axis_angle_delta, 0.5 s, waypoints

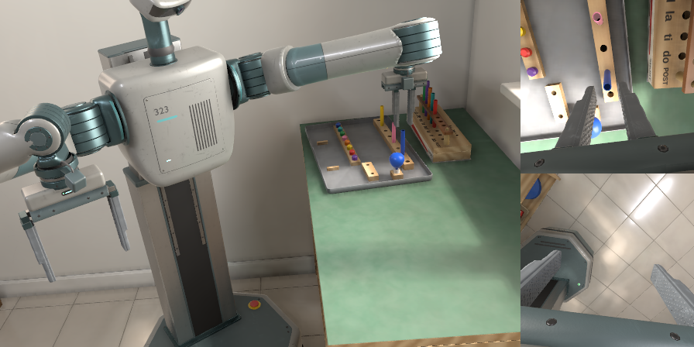R 413 -344 288, 0 0 -100, 0 -100 0, 128. L 162 710 146, 0 0 -100, 47 88 0, 32. Base. Camera 1252 -414 833, -78 42 -48, 52 84 -12

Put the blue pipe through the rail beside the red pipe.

right position: 0.0 0.0 0.0; rotation: -0.81 -0.57 -0.14 0.1
left position: -0.1 0.0 -5.3
base: 0.0 0.0 0.0
